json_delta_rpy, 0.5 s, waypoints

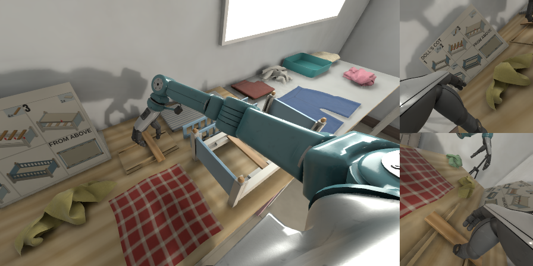R 615 -130 832, -1 0 -100, 1 100 0, 46, tips 15 17 124, 21 77 125, 4 77 125. L 472 311 920, 0 0 -100, -100 0 0, 96, tips 15 12 123, 21 -106 124, 4 -106 125. Base. Head -35 46. Camera 159 -47 1302, 57 -40 -72, -58 -81 0

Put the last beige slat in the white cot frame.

{"right": {"position": {"x": -0.1, "y": 0.0, "z": -31.2}, "rotation": {"roll": -0.2, "pitch": -0.1, "yaw": -0.1}, "thumb": {"thumb_x": -0.7, "thumb_y": -0.4, "thumb_z": 0.0}, "index": {"index_x": 0.0, "index_y": -0.1, "index_z": -0.1}, "middle": {"middle_x": 0.0, "middle_y": -0.6, "middle_z": -0.1}}, "left": {"position": {"x": -0.1, "y": 0.1, "z": -0.2}}, "head": {"pan": -0.1, "tilt": 0.0}}
